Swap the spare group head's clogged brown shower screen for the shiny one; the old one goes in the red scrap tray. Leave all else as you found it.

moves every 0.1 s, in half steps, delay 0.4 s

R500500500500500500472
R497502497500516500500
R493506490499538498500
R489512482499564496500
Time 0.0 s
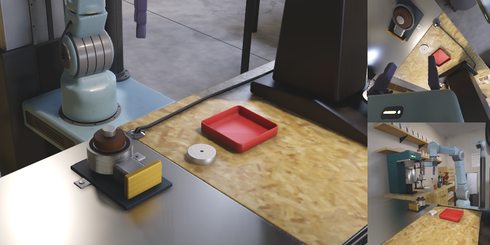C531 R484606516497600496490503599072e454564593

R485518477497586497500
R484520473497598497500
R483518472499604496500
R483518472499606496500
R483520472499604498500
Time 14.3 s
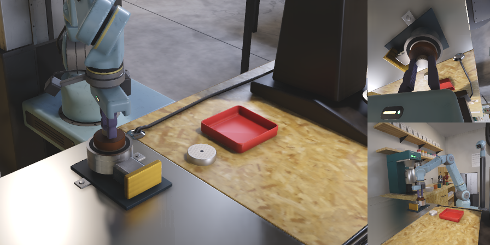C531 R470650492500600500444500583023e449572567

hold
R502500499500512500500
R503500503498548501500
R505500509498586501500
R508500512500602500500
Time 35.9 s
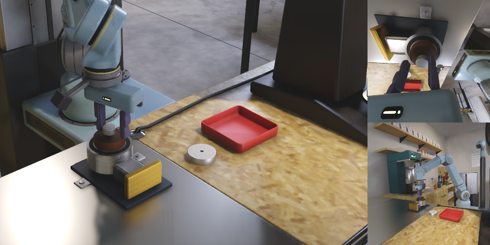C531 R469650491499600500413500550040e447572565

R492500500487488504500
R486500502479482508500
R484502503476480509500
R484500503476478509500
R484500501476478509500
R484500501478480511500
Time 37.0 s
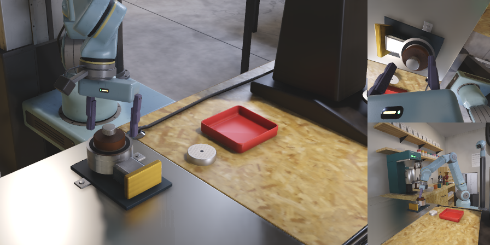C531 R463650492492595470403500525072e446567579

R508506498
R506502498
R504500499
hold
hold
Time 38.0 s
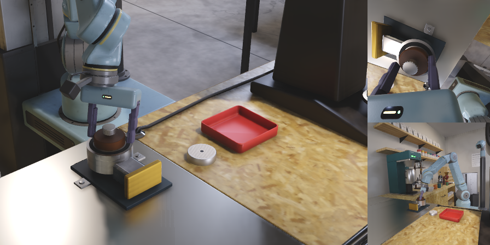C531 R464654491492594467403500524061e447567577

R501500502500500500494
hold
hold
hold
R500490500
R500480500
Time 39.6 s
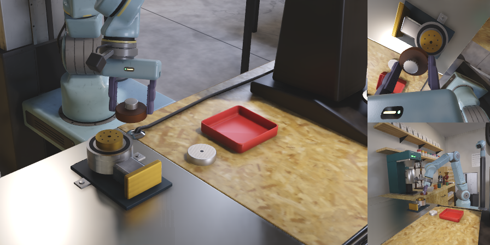C531 R479643498497594467400500507057e449565585

R591524542499470498500
R589522543499470498500
R589522541499470498500
R588524539498470499500
R579522535498474499500
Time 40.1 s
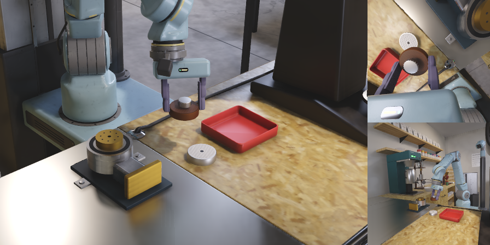C531 R504649510507595469402500478057e454566583

R563522530499480498500
R544520521499484498500
R525518514499490498500
R512510507
hold
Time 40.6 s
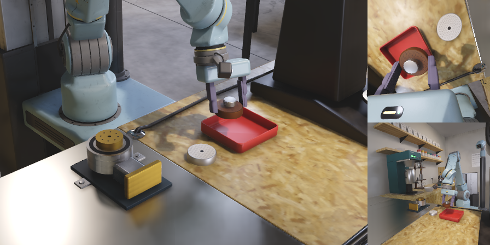C531 R526656520515594470411500454057e461568578

hold
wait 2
R498514501
R496528501
R496534501
R498532501e505508482
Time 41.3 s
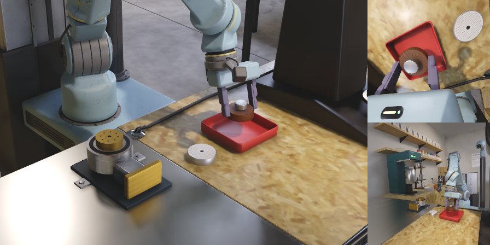C531 R529658522517594471413500450057e462569577

R500526500
R500522500
R501514502
R500510500500500500510
R500506500
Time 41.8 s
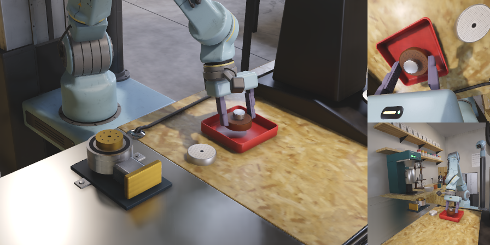C531 R529666522517594471413500451057e464571573

hold
hold
hold
hold
R496494499
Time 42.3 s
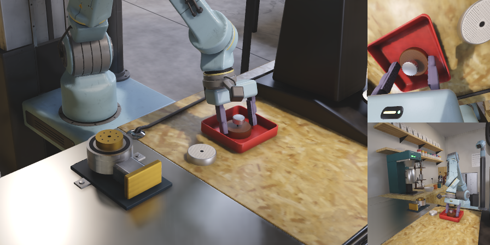C531 R529669522517594471413500451067e465572572

R493484496
R495466497
R496448495498502501505
R477442480498508501500
R452446458500514500500
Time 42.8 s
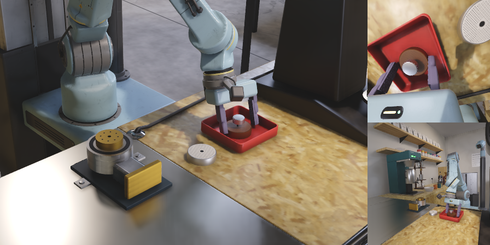C531 R528668522517594471413500450067e464571573

R431470441500520500500
R423496435500524500500
R428516440500524500500
R444526452500518500500
R466530470500510500500
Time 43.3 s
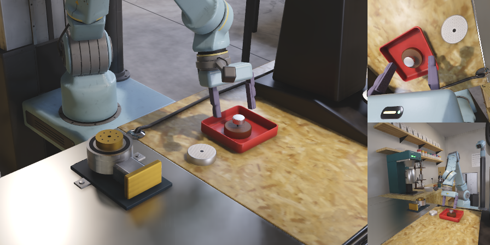C531 R521655515515594469410500457072e458568577

R483530484
R494518495498502501500
hold
hold
hold
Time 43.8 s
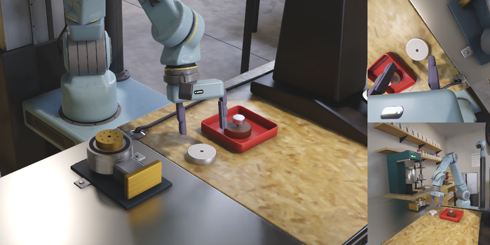C531 R506660502510594467404500472072e456570572

R501512498
R503524495
R504532491
R504532491
R504526493
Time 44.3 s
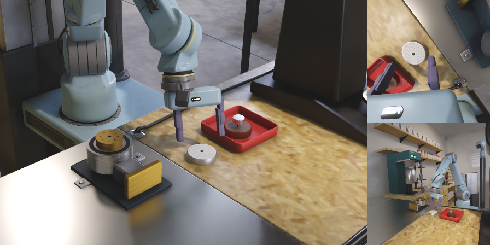C531 R506662502510594466404500473072e456570571

R507518496500500500492
R508508500
R508502500
R504500501
hold
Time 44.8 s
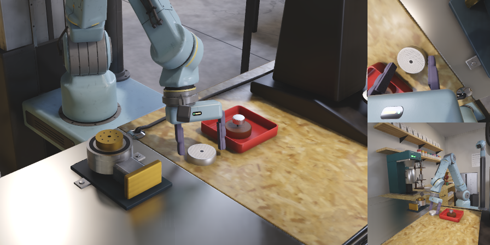C531 R507669500509594467404500473072e459573566

R501500502500500500489
hold
R500500500
hold
R500500500500500500494
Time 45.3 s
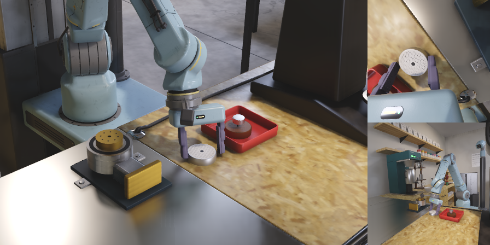C531 R508670500509594466404500473064e459573566

hold
hold
R496482499
R487462498502504501500
R465446494502512501500
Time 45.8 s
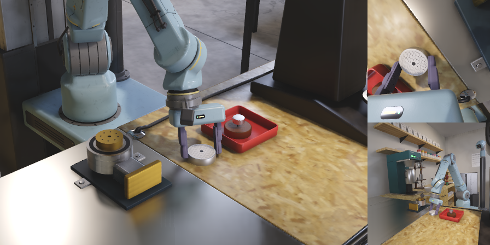C531 R508670500509594466404500473057e459573566

R444440487502520499500
R425434484500526500500
R416436483500528500500
R413438481500528500500
R407438481501530502500
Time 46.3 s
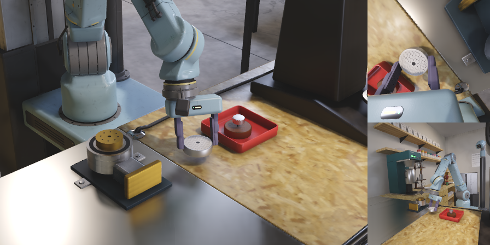C531 R503661499507594467402500479057e455570571

R405442482501532502500
R408456483500530500500
R423494485498524501500
R445530489498518501500
R473542493500510500500
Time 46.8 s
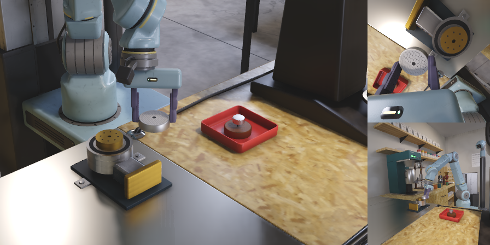C531 R480644494498594467400500505057e448566582

R489534497
R500520500
hold
hold
hold
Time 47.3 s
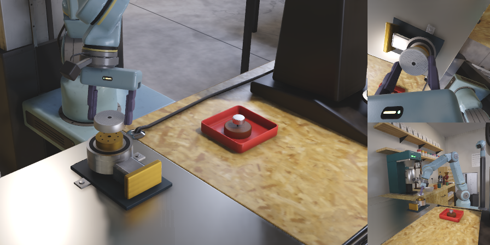C531 R464646491492594467403500523057e446566580

R500502500
R500506500
R500510500
R500512500
R500512500
R500512500
